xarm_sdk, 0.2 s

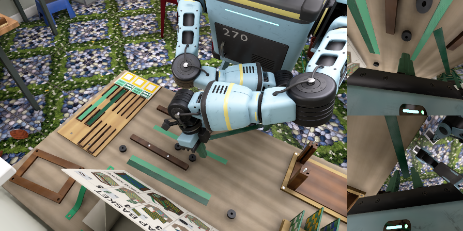R 217 166 8, 0 0 -100, -67 -75 0, 29. L 484 40 56, -1 39 -92, -100 -3 0, 0. Base. Camera 881 183 758, -53 -34 -78, -54 84 0
right.set_servo_cartesian([217.5, 165.9, 8.3, 179.9, -0.1, -41.7])
right.set_gripper_position(227)
left.set_servo_cartesian([483.9, 40.2, 55.6, -180.0, 22.9, -88.1])
left.set_gripper_position(0)
base.move(0.0, 0.0, 0.0)

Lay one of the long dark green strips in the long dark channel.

right.set_servo_cartesian([217.6, 166.0, 8.3, 179.9, 0.0, -42.0])
left.set_servo_cartesian([483.9, 40.1, 55.6, -180.0, 22.9, -88.1])
left.set_gripper_position(3)
base.move(-0.2, -0.1, 0.0)
